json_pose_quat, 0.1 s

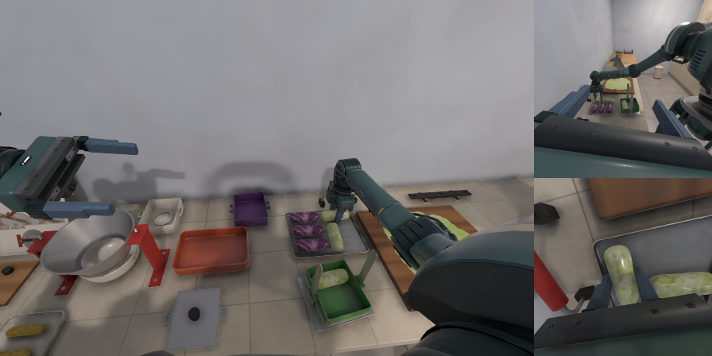R 497 -494 24, 0 0 -100, -95 31 0, 40. L 451 60 418, -30 -94 -15, -92 33 -22, 110. Base. Head -25 38. Camera 107 -37 625, 71 -33 -62, -42 -91 0
{"right": {"position": [0.497, -0.494, 0.024], "rotation": [0.001, -0.586, 0.810, -0.002], "gripper": 0.040}, "left": {"position": [0.451, 0.060, 0.418], "rotation": [0.480, 0.375, -0.660, 0.439], "gripper": 0.110}, "base": [0.000, 0.000, 0.000], "head": [-0.438, 0.666]}

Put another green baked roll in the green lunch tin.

{"right": {"gripper": 0.037}}
